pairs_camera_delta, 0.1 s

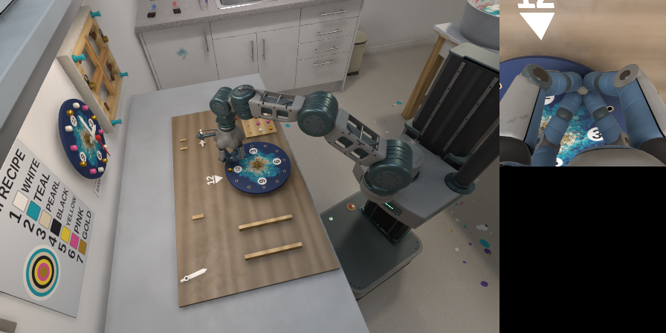R -70 -37 1040, 4 62 78, 54 -67 51, 9, tips 0 -14 156, 14 0 156, 0 14 156, -14 0 156. Base. Camera 839, -6 -63 -77

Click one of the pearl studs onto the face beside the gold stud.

position x=+1 y=+1 z=+1 rotation rx=-0.3 ry=+1.1 rz=-0.7 grip=-9 thumb thumb_x=+0 thumb_y=+0 thumb_z=+1 index index_x=+0 index_y=+0 index_z=+1 middle middle_x=+0 middle_y=+0 middle_z=+1 ring ring_x=+0 ring_y=+0 ring_z=+1 | base forward=+0 left=+0 turn_left=+0.0
